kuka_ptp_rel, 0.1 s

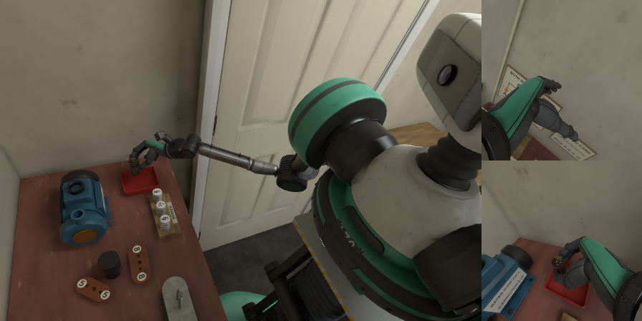R joints -17 13 37 101 13 -39 68, 389 -564 960, 70 12 -70, 16 -99 -1, 23, tips 15 28 124, 24 66 125, 6 67 125, -10 43 56, -22 42 51. L joints 38 22 -8 134 16 -88 95, 504 163 1429, 70 -65 -30, -70 -71 -8, 96, tips 15 12 123, 21 -106 124, 4 -106 125, -13 -107 122, -28 -104 102. Torso joints 438. Base. Camera 419 119 1671, -39 -61 -69, -91 38 18

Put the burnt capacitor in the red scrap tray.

R: PTP_REL {A1 0.10, A2 -0.04, A3 -0.65, A4 -2.08, A5 -1.18, A6 2.01, A7 1.32}
R: GRIP(8.3)
